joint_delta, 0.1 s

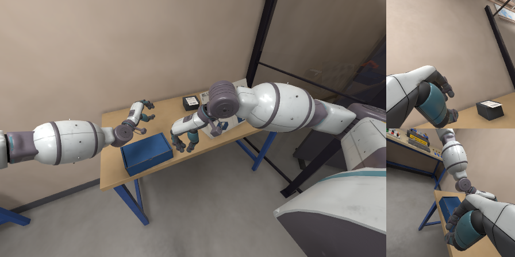R joints 64 68 -54 139 72 -65 17, 460 -157 236, -1 -1 -100, 64 77 -1, 6, tips 21 44 153, 30 71 154, 6 72 154. L joints 98 27 -120 91 137 41 -19, 828 -95 197, 51 -64 -57, -68 10 -73, 31, tips 21 -32 153, 30 -84 154, 6 -84 154. Torso joints 555. Base. Head -25 42. Camera 121 -32 663, 68 -32 -67, -42 -91 0

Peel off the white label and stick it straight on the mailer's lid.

R499502500499502503498501t500501500i500500500m500500500 L499498500498501500499501t500500500i500500500 B505486500
